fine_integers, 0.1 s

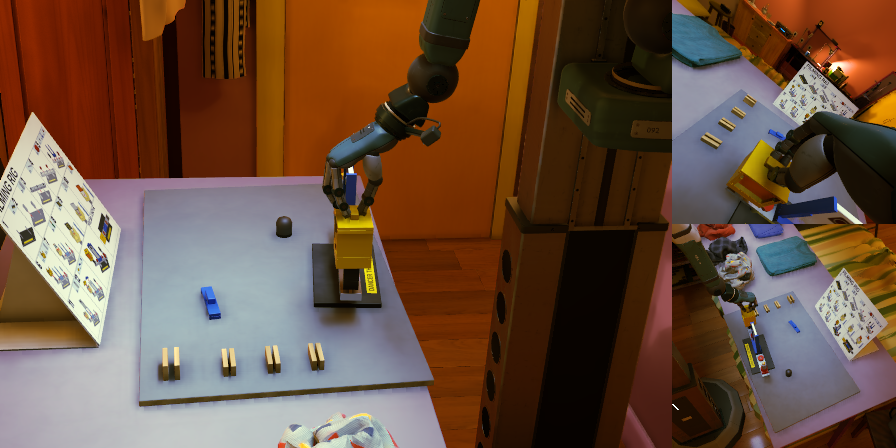R 75 -455 214, 5 -1 -100, -7 -100 1, 9, tips 15 30 124, 24 53 126, 6 54 125. Base. Camera 1412 -643 885, -88 11 -46, 11 99 4
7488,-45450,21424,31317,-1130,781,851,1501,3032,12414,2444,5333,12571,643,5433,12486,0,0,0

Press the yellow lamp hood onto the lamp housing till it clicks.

7486,-45439,21465,31317,-1141,766,0,1600,4232,12114,2201,4652,12237,592,4894,12235,-17,0,-4
